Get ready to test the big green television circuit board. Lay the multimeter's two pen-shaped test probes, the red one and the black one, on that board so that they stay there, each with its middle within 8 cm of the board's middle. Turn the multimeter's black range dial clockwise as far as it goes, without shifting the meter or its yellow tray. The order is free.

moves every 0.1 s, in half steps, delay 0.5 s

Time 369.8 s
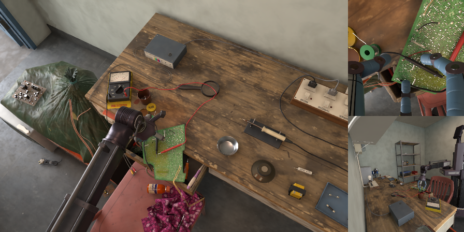C561 R452755367515597520501520402059t500463647i532519647m467519647e433695331

R500460500e503460504
hold
hold
hold
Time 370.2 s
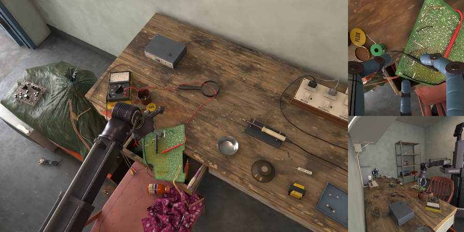C561 R452746367515597521501521402059t500463647i532519647m467519647e433686331

hold
hold
hold
hold
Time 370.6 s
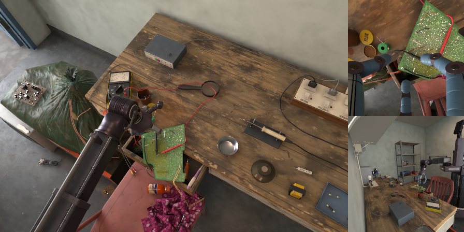C561 R452738367515597520501520402059t500463647i532519647m467519647e433679331

hold
hold
hold
hold
